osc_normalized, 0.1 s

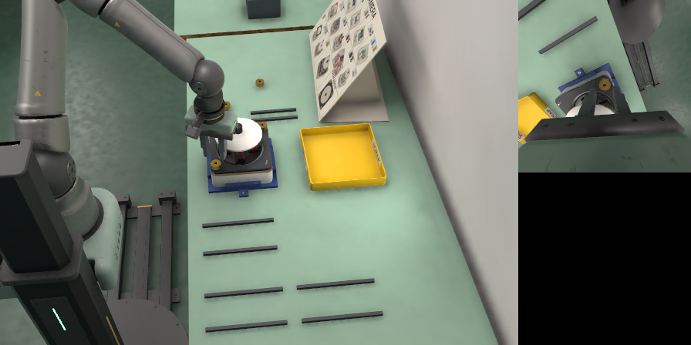R 173 -343 916, 0 0 -100, 35 94 0, 30. Base. Camera -815 -398 1912, 67 -3 -74, -8 -100 -3

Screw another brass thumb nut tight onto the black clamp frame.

[0.044, -0.009, 0.126, -0.001, 0.001, 0.169, 0.23, 0.000, 0.000, 0.000]
